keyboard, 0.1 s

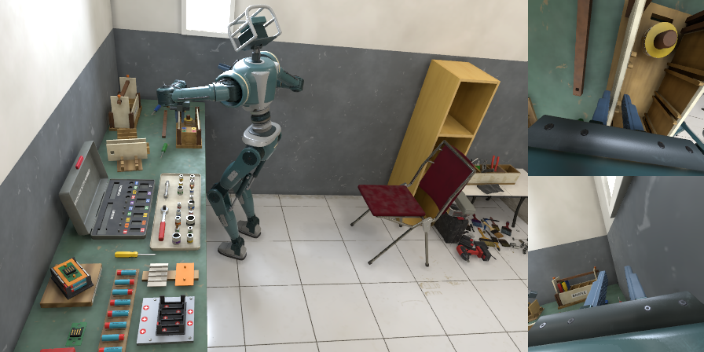R -185 855 2493, -97 -20 10, 10 0 99, 31. L -371 1051 2063, -1 100 -1, 98 1 18, 21. Base. Camera 1143, 6 56 83, 99 -11 0

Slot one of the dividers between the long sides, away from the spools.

L> r8
